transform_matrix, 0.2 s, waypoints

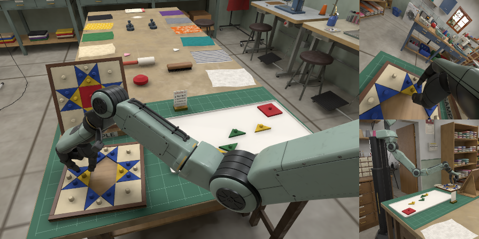R 748 230 58, 0 0 -100, 76 65 0, 13, tips 19 35 148, 20 81 150, 8 52 88, -14 49 79. Base. Camera 245 339 583, 53 -57 -63, -73 -69 0
matrix: -0.647 0.763 0.002 0.748 0.763 0.647 0.004 0.230 0.002 0.004 -1.000 0.058; gripper: 0.013; thumb: 0.019 0.035 0.148; index: 0.020 0.081 0.150; middle: 0.008 0.052 0.088; ring: -0.014 0.049 0.079
base: 0.000 0.000 0.000

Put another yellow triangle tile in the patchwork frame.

matrix: -0.577 0.817 -0.002 0.733 0.817 0.577 -0.004 0.202 -0.002 -0.004 -1.000 0.078; gripper: 0.012; thumb: 0.019 0.034 0.148; index: 0.020 0.079 0.150; middle: 0.008 0.053 0.089
